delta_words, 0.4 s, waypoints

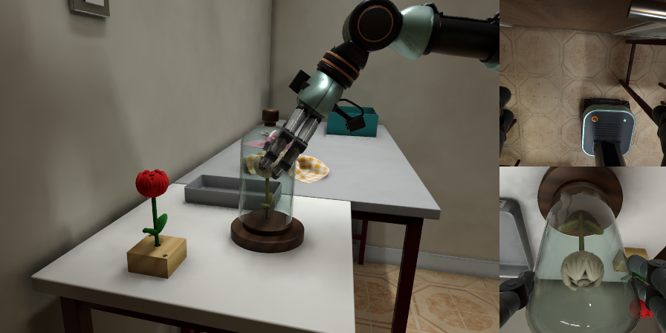R 40 136 551, -56 83 3, -6 0 -100, 83, tips 0 -51 146, 12 49 147, -12 50 147. L -254 29 67, 0 100 0, 23 0 97, 126, tips 0 75 145, 12 -74 147, -12 -74 147. Camera 1073, 0 27 96, 100 -2 0

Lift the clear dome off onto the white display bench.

R left 2 up 96 tipaway 0 close 15t500521498i500483499m500484499 L right 0 tipaway 0
